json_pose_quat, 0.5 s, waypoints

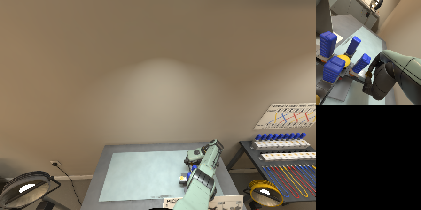R 570 -226 110, 0 1 -100, 3 100 1, 8, tips 21 37 129, 24 75 131, 8 53 89, -13 50 79. Base. Camera 117 6 1010, 80 5 -60, 7 -100 0
{"arm": {"position": [0.570, -0.226, 0.110], "rotation": [0.001, 0.014, 1.000, 0.003], "gripper": 0.008, "thumb": [0.021, 0.037, 0.129], "index": [0.024, 0.075, 0.131], "middle": [0.008, 0.053, 0.089], "ring": [-0.013, 0.050, 0.079]}, "base": [0.000, 0.000, 0.000]}

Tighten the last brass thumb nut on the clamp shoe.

{"arm": {"position": [0.570, -0.227, 0.110], "gripper": 0.012, "thumb": [0.012, 0.036, 0.128], "index": [0.033, 0.078, 0.130], "ring": [-0.013, 0.050, 0.078]}}
